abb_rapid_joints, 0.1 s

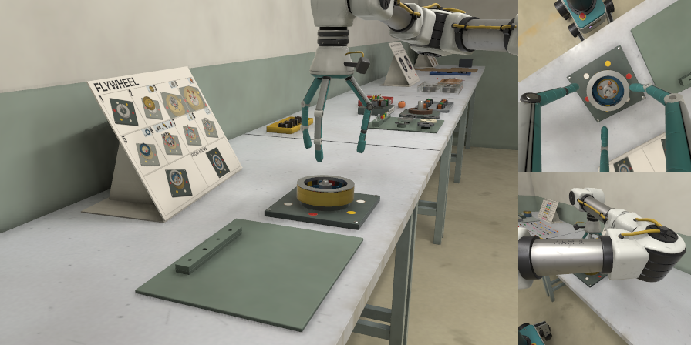R joints 97 44 -78 125 97 -100 52, 508 -119 119, 0 0 -100, 87 50 0, 113, tips 0 -63 200, 54 31 200, -54 31 200. Torso joints 259. Base. Camera 209 900 356, 39 -88 -26, -91 -41 0
MoveAbsJ [96.7,43.7,-77.6,124.7,96.6,-100.5,51.5], vmax, fine, tool0;
g_MoveTo 112.6;
Set_thumb [0.0,-63.3,199.7];
Set_index [53.9,31.2,199.9];
Set_middle [-54.2,31.0,199.6];
Set_torso [258.6];
Set_base [0.0,0.0,0.0];

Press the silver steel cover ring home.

MoveAbsJ [99.1,46.7,-75.1,125.5,100.8,-102.9,50.1], vmax, fine, tool0;
g_MoveTo 141.6;
Set_thumb [0.0,-79.3,199.7];
Set_index [68.9,39.3,199.9];
Set_middle [-69.2,40.0,199.6];
Set_base [0.1,0.2,0.0];
